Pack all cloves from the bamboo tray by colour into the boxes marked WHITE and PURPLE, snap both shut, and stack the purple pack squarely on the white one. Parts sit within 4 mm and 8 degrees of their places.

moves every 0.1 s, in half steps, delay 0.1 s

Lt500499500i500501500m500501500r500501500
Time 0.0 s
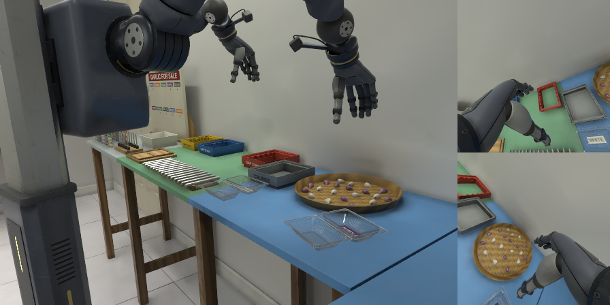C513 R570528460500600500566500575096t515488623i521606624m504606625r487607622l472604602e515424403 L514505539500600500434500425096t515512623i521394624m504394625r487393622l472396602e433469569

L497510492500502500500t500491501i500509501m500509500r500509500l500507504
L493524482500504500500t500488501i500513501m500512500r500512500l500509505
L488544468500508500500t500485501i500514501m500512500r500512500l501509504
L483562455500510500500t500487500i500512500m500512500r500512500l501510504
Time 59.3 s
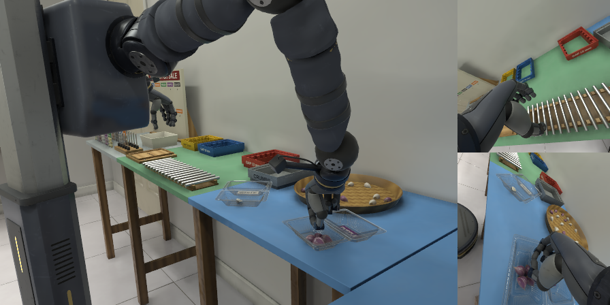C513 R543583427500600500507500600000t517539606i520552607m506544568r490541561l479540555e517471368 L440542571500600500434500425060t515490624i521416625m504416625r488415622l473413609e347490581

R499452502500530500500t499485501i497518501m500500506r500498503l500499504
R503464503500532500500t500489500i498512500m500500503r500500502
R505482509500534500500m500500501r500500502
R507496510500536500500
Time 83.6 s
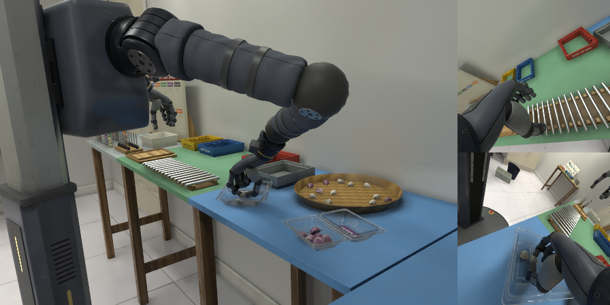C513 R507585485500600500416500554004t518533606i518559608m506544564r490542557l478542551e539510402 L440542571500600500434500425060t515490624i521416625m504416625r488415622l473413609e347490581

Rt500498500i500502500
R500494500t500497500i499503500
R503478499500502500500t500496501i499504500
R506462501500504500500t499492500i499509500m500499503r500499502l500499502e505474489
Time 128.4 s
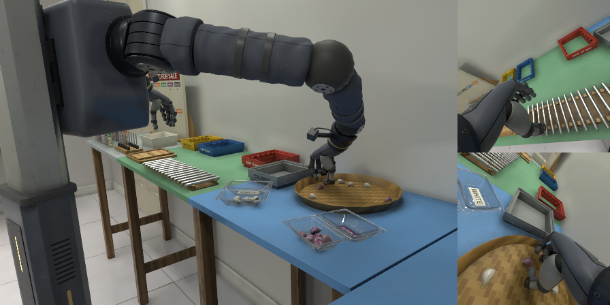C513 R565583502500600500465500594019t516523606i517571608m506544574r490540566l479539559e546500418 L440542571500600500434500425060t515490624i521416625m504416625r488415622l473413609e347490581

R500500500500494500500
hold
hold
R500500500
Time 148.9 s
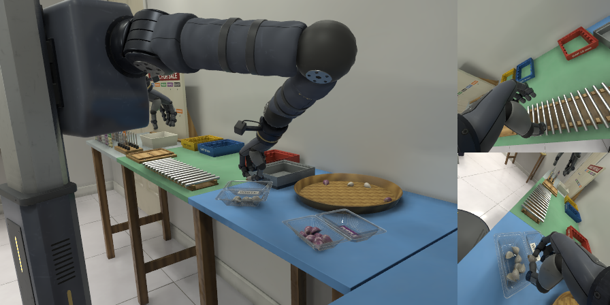C513 R512574485500600500445500584004t518533606i518559608m507544568r490542560l479541554e539494395 L440542571500600500434500425060t515490624i521416625m504416625r488415622l473413609e347490581

R458530486500472500500
R470540489500480500500
R485540494
R496532498
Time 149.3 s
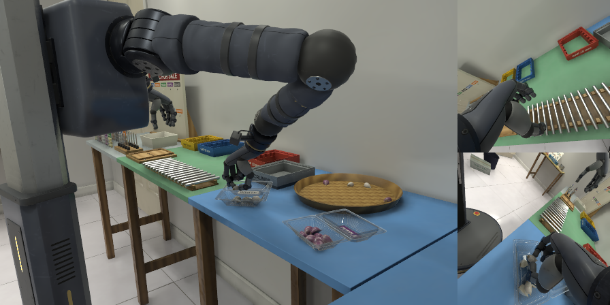C513 R503580482500600500429500570004t518533606i518559608m507544568r490542560l479541554e540498398 L440542571500600500434500425060t515490624i521416625m504416625r488415622l473413609e347490581

R500518500
R499506502500500500500
hold
hold
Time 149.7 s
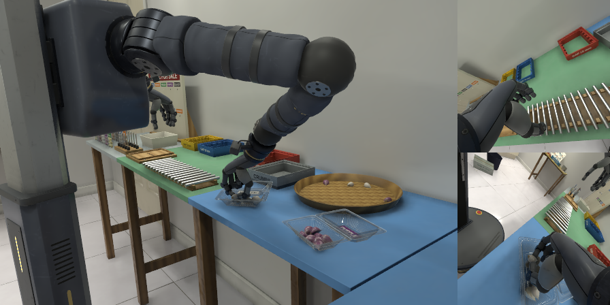C513 R502585482500600500428500570004t518533606i518559608m507544568r490542560l479541554e540500399 L440542571500600500434500425060t515490624i521416625m504416625r488415622l473413609e347490581

R501498498t499501500
R501496498t500501500i500499499
Rt500499500i500501500
R502494501t500497500i500502500
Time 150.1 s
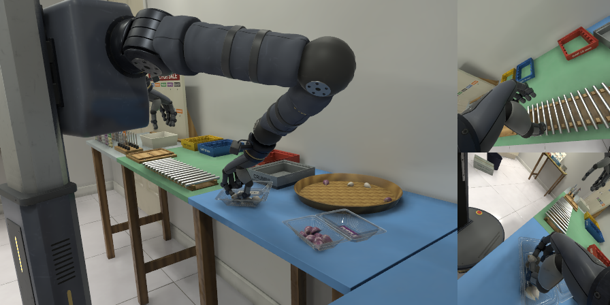C513 R502584482500600500428500570004t518533606i518560608m507544568r490542560l479541554e540500399 L440542571500600500434500425060t515490624i521416625m504416625r488415622l473413609e347490581

R504480502t500496500i500503500
R511464505t500496500i500504500
R539458511503502497500t499492501i498510500m500500503r500500502l500500502
R571460518507504494500t499494501m500499505r500498503l500498503
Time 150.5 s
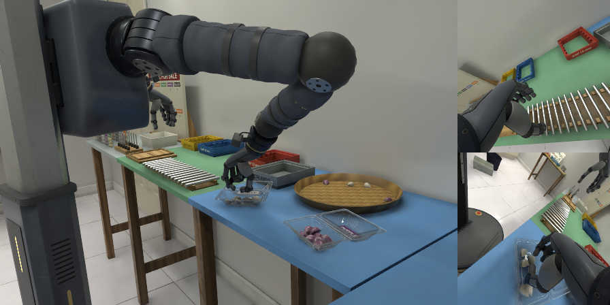C513 R504579483500600501428500570011t518528606i518564608m507544568r490542560l479541554e540498398 L440542571500600500434500425060t515490624i521416625m504416625r488415622l473413609e347490581

R592472523508506492500t499497499i499505499r500498503
R602486525508508491500t500500499m500500503r500499503l500499503
R604494526508508491500
R604498526508508491500
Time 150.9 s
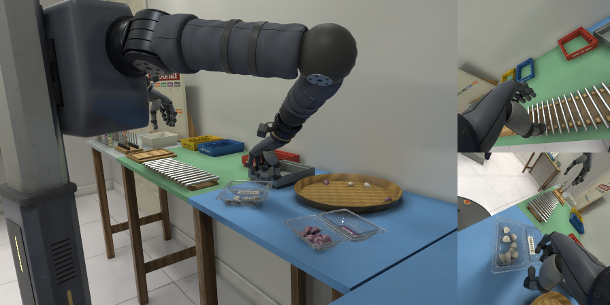C513 R525574488507600507432500573019t517523606i517570608m507543573r491540564l478539558e540495396 L440542571500600500434500425060t515490624i521416625m504416625r488415622l473413609e347490581

R603500528509508489500r500500501e509500519
R602500527507508488500
R604500526507508490500
R602502525508508491500
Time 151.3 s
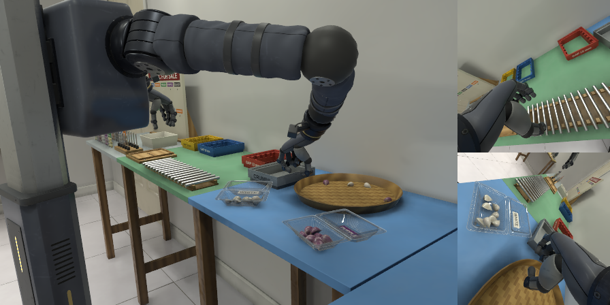C513 R548573494515598512437500577019t517524606i517571607m507544574r491540566l478539559e541496400 L440542571500600500434500425060t515490624i521416625m504416625r488415622l473413609e347490581

R602502527509508489500
R602504527507506488500
R602508527507506488500
R596514525507508490500e508520547
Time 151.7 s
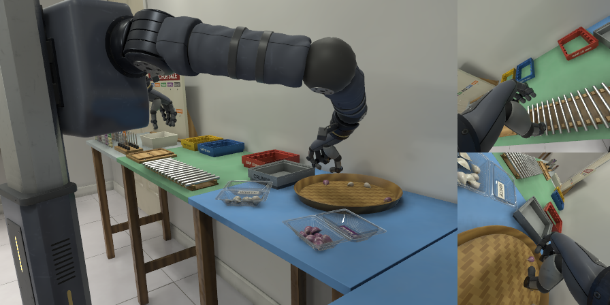C513 R571574500523596517441500580019t517524606i517571607m507544574r491540566l478539559e544499407 L440542571500600500434500425060t515490624i521416625m504416625r488415622l473413609e347490581

R581526520506508492500e507520549
R563532517504504491500
R537534510502502495500
R515528505502502496500
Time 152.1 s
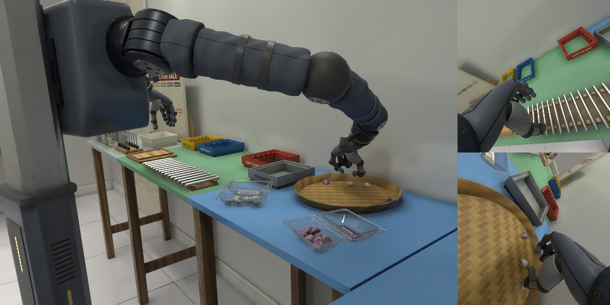C513 R588580505529594520444500583019t517524606i517571607m507544574r491540566l478539559e545505418 L440542571500600500434500425060t515490624i521416625m504416625r488415622l473413609e347490581

R504518500
hold
R500500500
hold
hold
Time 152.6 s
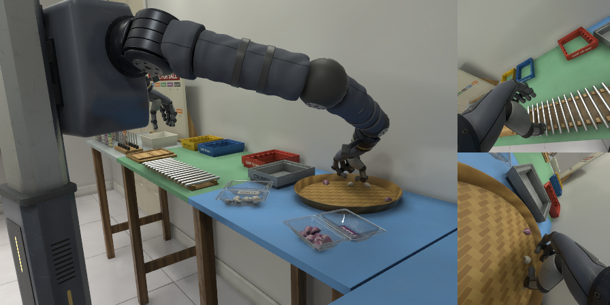C513 R589583505530593520444500583019t517524606i517571607m507544574r491540566l478539559e545507421 L440542571500600500434500425060t515490624i521416625m504416625r488415622l473413609e347490581

R500514500t500505500i500495500
R502526501
R501526503i500495500
R499520502i500495500
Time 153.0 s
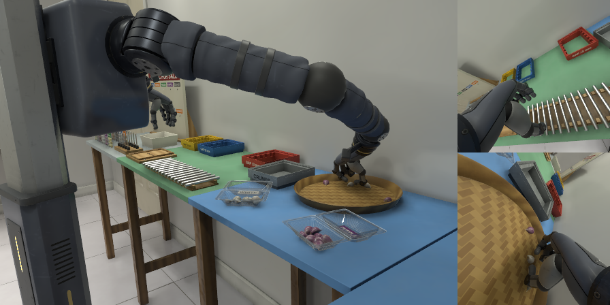C513 R589586505530593520445500583012t517528606i517566608m507544574r491540566l478539559e544509422 L440542571500600500434500425060t515490624i521416625m504416625r488415622l473413609e347490581

Rt500501500i500495500
Rt500502500i500496500
Rt500503500i500496500
R502506496t500504500i500496501
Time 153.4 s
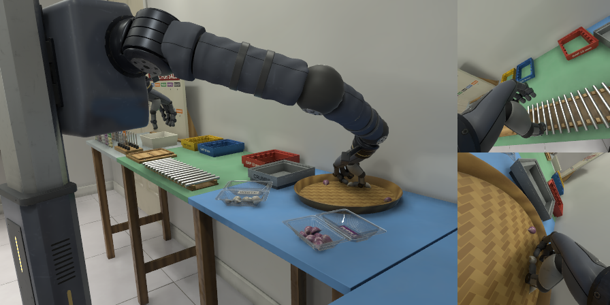C513 R589588506530593520444500583008t517530606i518561607m507544574r491540566l478539559e544510423 L440542571500600500434500425060t515490624i521416625m504416625r488415622l473413609e347490581

Rt500504500i500496501
Rt501499500i500500501
Rt501501499i501498499m499500499r500500499l501500499
R502506496t501503498i501497498m500500497r500500497l501500497
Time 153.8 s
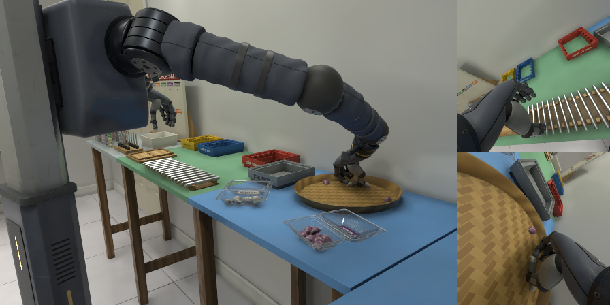C513 R589588506530593520445500583005t517531607i518560608m507544574r491540566l478539559e544510423 L440542571500600500434500425060t515490624i521416625m504416625r488415622l473413609e347490581

R501498498
R499486497t500504499i500496499m500500497r500500497l501500497
R497468497t499502500m500500497r500500497
R490452498499500502500t499501500i500498500m500500497l500501498
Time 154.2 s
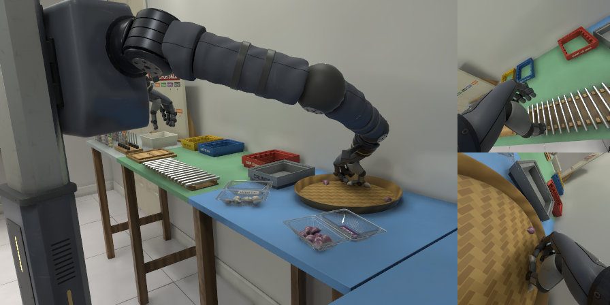C513 R589586505530593520444500583003t518533606i518559607m506544570r491540562l479539556e544510422 L440542571500600500434500425060t515490624i521416625m504416625r488415622l473413609e347490581

R461448494498498504500m500500497r499501498
R434452486495494507500t500501499i500498499m500500499e501458452
R416464483494494508500t500502499i500497499e500458454
R407478483493494510500e495470456
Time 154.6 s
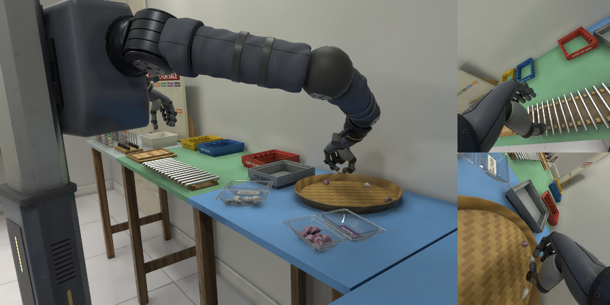C513 R579575503526595518442500582003t517533606i518559608m507544567r490541560l479540554e545503414 L440542571500600500434500425060t515490624i521416625m504416625r488415622l473413609e347490581

R403490482493494510500
R401496481493492510500
R401500481493492510500
R402500483493494510500
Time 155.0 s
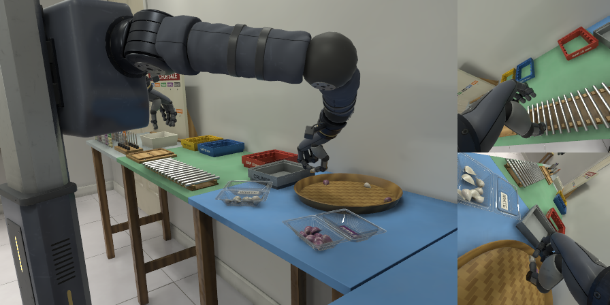C513 R557573499519597515438500579003t517533607i518558608m507544567r490541560l479540554e543498406 L440542571500600500434500425060t515490624i521416625m504416625r488415622l473413609e347490581

R402500483491494511500
R401500481492492509500
R401500481493492510500
R401500481493494510500
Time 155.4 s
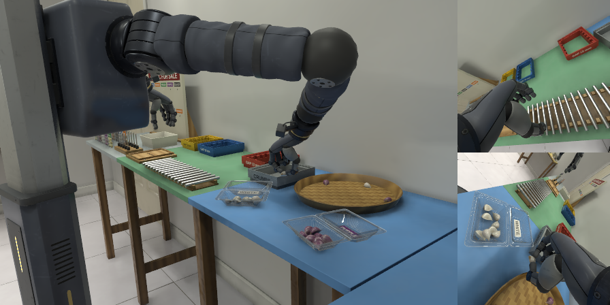C513 R535573495512599510434500575003t517533607i518558608m507544567r490541560l479540554e542496401 L440542571500600500434500425060t515490624i521416625m504416625r488415622l473413609e347490581

R402502483492494509500e502494501
R402504483492492509500i501496498m500500501r500501501l500500501e503500508
R404508484492492509500
R411516483492494509500
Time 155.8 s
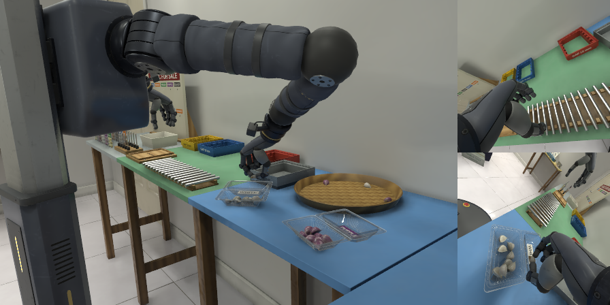C513 R513574491504600504430500572003t517533607i518558608m507544568r490541560l479540555e542496401 L440542571500600500434500425060t515490624i521416625m504416625r488415622l473413609e347490581

R431526487495496507500
R451536492496496505500
R476536496
R494530499
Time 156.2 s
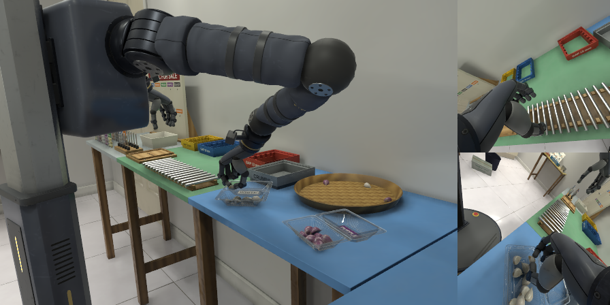C513 R499580488500600500428500569003t517533607i519558608m507544568r490541561l478540555e542500404 L440542571500600500434500425060t515490624i521416625m504416625r488415622l473413609e347490581

R501516498
hold
R500500500
hold
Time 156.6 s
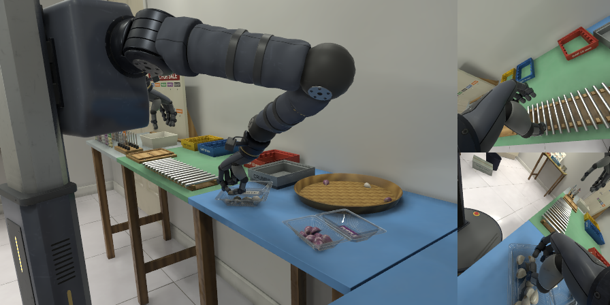C513 R499583488500600500428500570003t517533607i519558608m507544568r490541561l478540555e542502405 L440542571500600500434500425060t515490624i521416625m504416625r488415622l473413609e347490581

Rt500501499i500497498
Rt500501500i500499500
R500498500t500499500i500501500
R500496500t500497500i500502500
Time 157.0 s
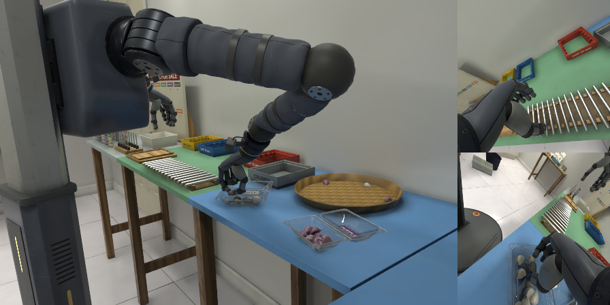C513 R499583488500600500428500570003t517533607i518558608m507544568r490541561l478540555e542502405 L440542571500600500434500425060t515490624i521416625m504416625r488415622l473413609e347490581

R500494500t500496500i500504500
R502482501t500491501i499511500m500500502r500500502l500500502
R510466502t500493500m500500504l500499502
R539462511503502497500i499507499m500500505r500500502l501499503
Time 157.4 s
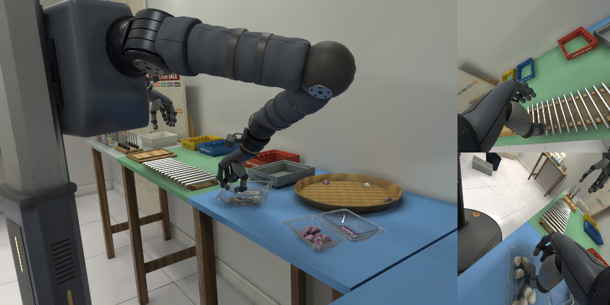C513 R500580488500600500428500570015t517526607i518566608m507544569r490541562l478540556e542501405 L440542571500600500434500425060t515490624i521416625m504416625r488415622l473413609e347490581

R569466517504504495500r500500502
R586476523504506495500r500500502
R595486527504506495500m500500501l500500501
R599494528505506493500r500499501l500500501e505492509
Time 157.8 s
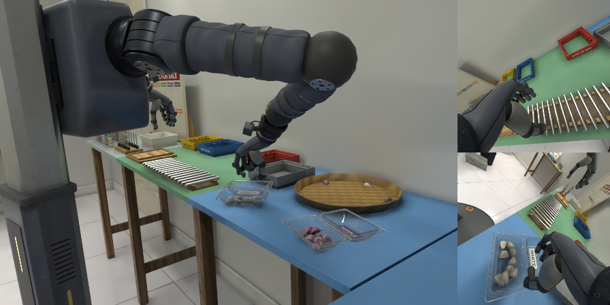C513 R515574492503600503431500572019t517523607i517571607m507544573r490541564l479539559e542497402 L440542571500600500434500425060t515490624i521416625m504416625r488415622l473413609e347490581

R597498527505506493500r500499501e507492514
R598500526505506493500r500499501
R598500526505506493500
R597500527507506494500
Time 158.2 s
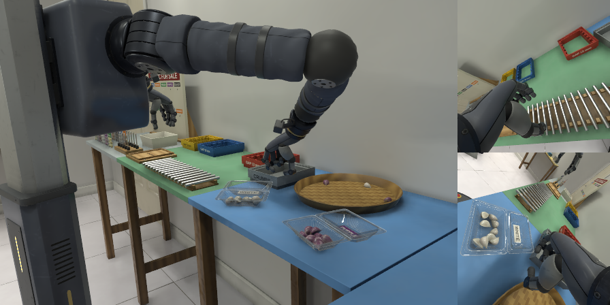C513 R537573498508599507434500575019t517523607i517571607m507544574r490540566l479539559e543497405 L440542571500600500434500425060t515490624i521416625m504416625r488415622l473413609e347490581

R597502527505508493500
R598506526506508492500
R596510525506506492500
R590518524505506493500
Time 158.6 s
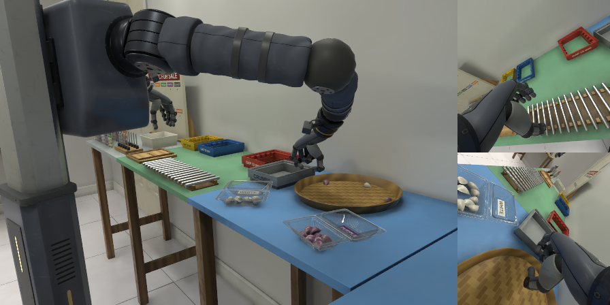C513 R562575505513598511438500579019t517523607i517571607m507544574r490540566l479539559e545501414 L440542571500600500434500425060t515490624i521416625m504416625r488415622l473413609e347490581

R578528521502504495500e503522547
R551542514502504495500e502522540
R524548506e501520529
R506540501e499516517
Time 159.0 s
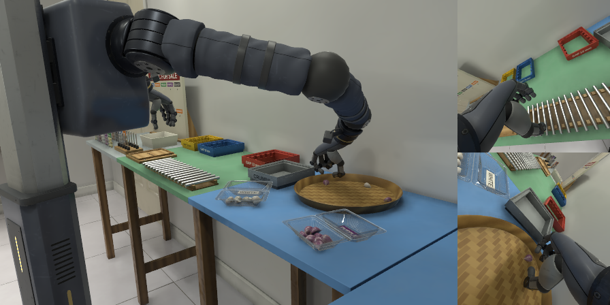C513 R573582508516598512440500580019t517523607i517571607m507544574r490540566l479539559e546505421 L440542571500600500434500425060t515490624i521416625m504416625r488415622l473413609e347490581

R501526498e499512508
R501514498e498510504
R505506498
R513504495
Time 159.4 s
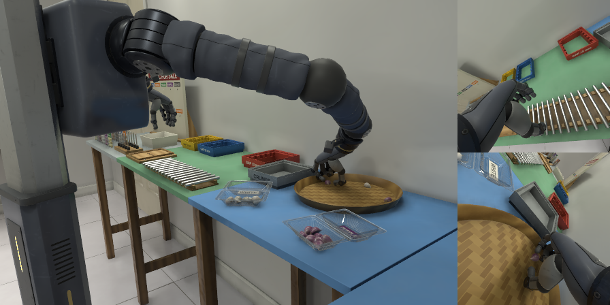C513 R574586508517598513440500580019t517523607i517571607m507544574r490540566l479539559e545507424 L440542571500600500434500425060t515490624i521416625m504416625r488415622l473413609e347490581

R519504491
R520500489i499500501
R517492492
R509480500501496498500
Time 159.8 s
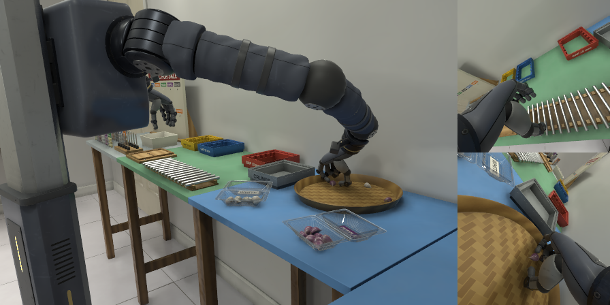C513 R578586506517598513440500580019t517523607i517571608m507544574r490540566l479539559e545508424 L440542571500600500434500425060t515490624i521416625m504416625r488415622l473413609e347490581

R503476508504490495500
R501484513505488493500
R500496515506488492500
R501500512505490493500
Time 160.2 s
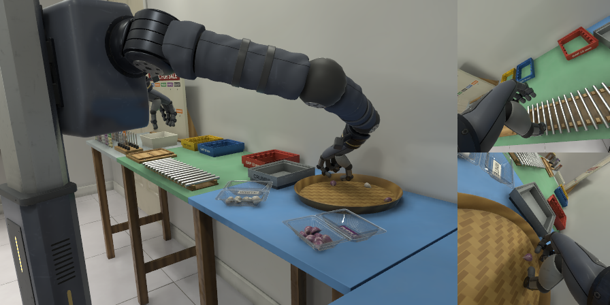C513 R579583508519597517435500576019t517523607i517571608m507544574r490540566l479539559e545507425 L440542571500600500434500425060t515490624i521416625m504416625r488415622l473413609e347490581

R501502507504492495500
hold
R499500502500498500500
hold
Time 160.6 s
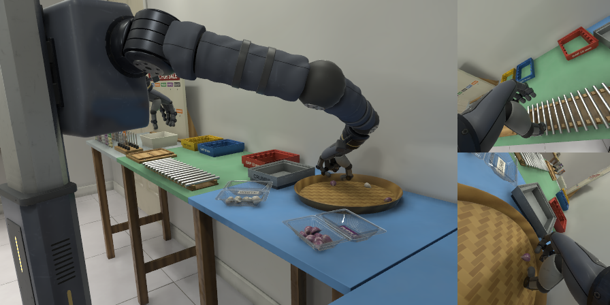C513 R579583510521596520431500573019t517523607i517571608m507544574r490540566l479539559e545508426 L440542571500600500434500425060t515490624i521416625m504416625r488415622l473413609e347490581

hold
hold
R496514500t500505500i501495500
R492526503
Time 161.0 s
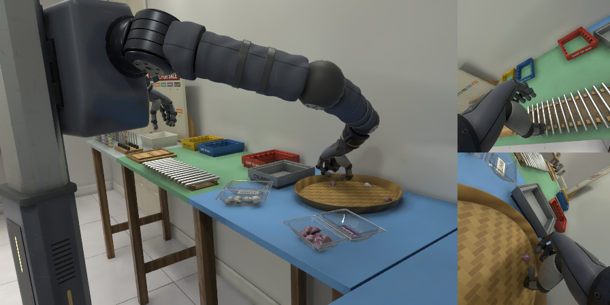C513 R579583510521596520431500572019t517523607i517571608m507544574r490540566l479539559e545508426 L440542571500600500434500425060t515490624i521416625m504416625r488415622l473413609e347490581

R492528503i501495500
R497520503i500495500
Rt500501500i500495500
Rt500502500i500495501
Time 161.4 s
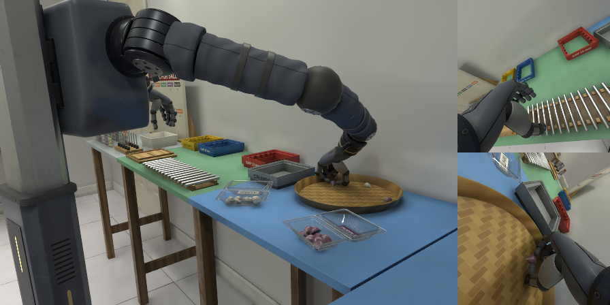C513 R578588511521596520431500572010t517528607i518563607m507544574r490540566l479539559e544511428 L440542571500600500434500425060t515490624i521416625m504416625r488415622l473413609e347490581

R501506498t500503499i500495500
Rt500504499i500495500
Rt500504500i500496501
Rt500499500i500500501
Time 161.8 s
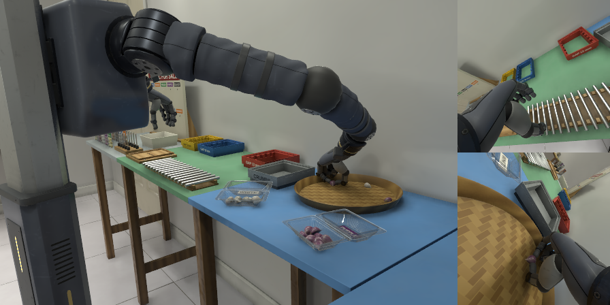C513 R577588511521596520431500572005t517531606i518558607m507544574r490540566l479539559e544511428 L440542571500600500434500425060t515490624i521416625m504416625r488415622l473413609e347490581

Rt500501499i500498499m500500499r500500499l500500499
R502506496t501503498i501497498m500500497r500500497l501500497
R502498496
R500486496t501504498i501496499m500500497r500500497l501501497
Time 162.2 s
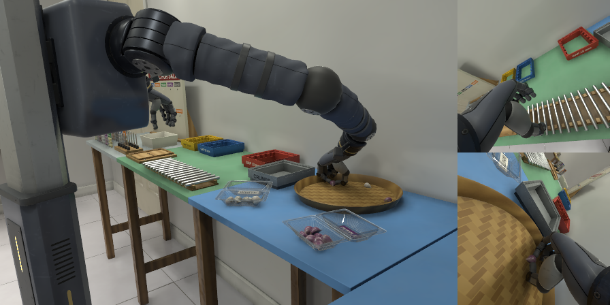C513 R578588511521596520431500573003t518532606i519558607m507544572r490540564l479539557e544511428 L440542571500600500434500425060t515490624i521416625m504416625r488415622l473413609e347490581

R497464497m500500497r500500497
R492448488500502500500t500503499i500496499m500500497r500500497l500500498e507466468
R481444459498506504500m500500497r500500497l500500498e503458438
R465452430495510507500i500496499m500500497l500500498e495458412
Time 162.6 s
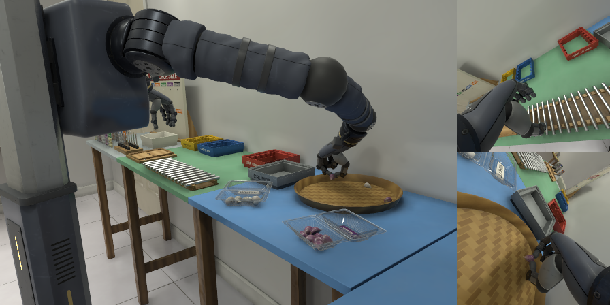C513 R575578507521596519433500574001t518534606i519556607m507544568r490540560l479540554e545504419 L440542571500600500434500425060t515490624i521416625m504416625r488415622l473413609e347490581

R457468413494514508500t500504498m500500497r500501498l500501498e484460401
R454482406494516508500m500500497e477460403
R450492404494516508500e472462409
R450496404493516510500m500501499r499501499l500501499
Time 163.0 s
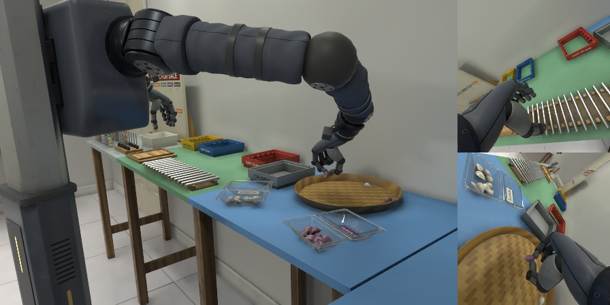C513 R567573489518598513441500580001t518534606i519556607m507544564r490541558l479540552e542498403 L440542571500600500434500425060t515490624i521416625m504416625r488415622l473413609e347490581

R450500404493516510500
R452500405493514510500
R453500403493514510500r500501499
R453500403495516511500
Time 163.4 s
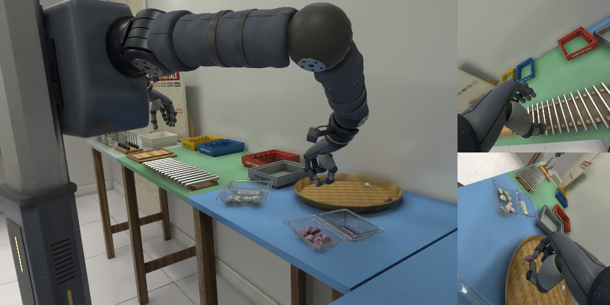C513 R556573467512599507450500587001t518534606i519556607m507545564r490541557l478541552e534489385 L440542571500600500434500425060t515490624i521416625m504416625r488415622l473413609e347490581

R451502402496516509500
R452502405496516509500
R452506405495514511500
R455512408495514511500
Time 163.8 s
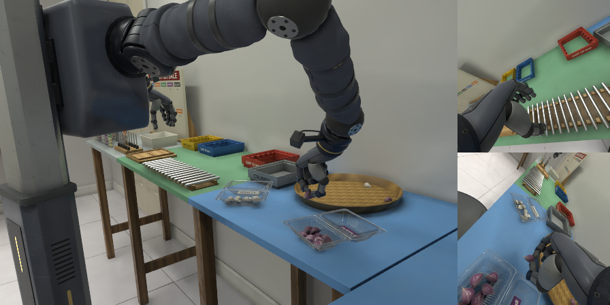C513 R545574446505600503462500592001t518534606i519556607m507545564r490542557l478541552e523478372 L440542571500600500434500425060t515490624i521416625m504416625r488415622l473413609e347490581

R463524425497512507500
R474534445498508505500
R487536470498504504500
R498532490
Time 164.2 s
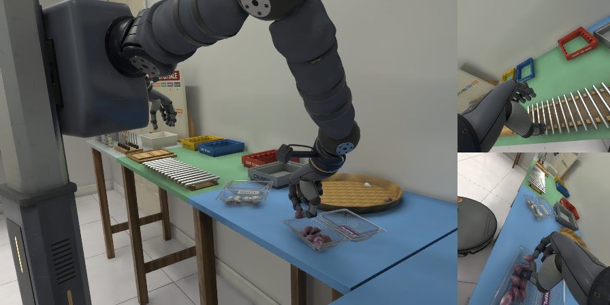C513 R537579431500600500469500595001t518534606i519556607m507545564r490542557l478541552e516473367 L440542571500600500434500425060t515490624i521416625m504416625r488415622l473413609e347490581

R500520500
hold
hold
hold
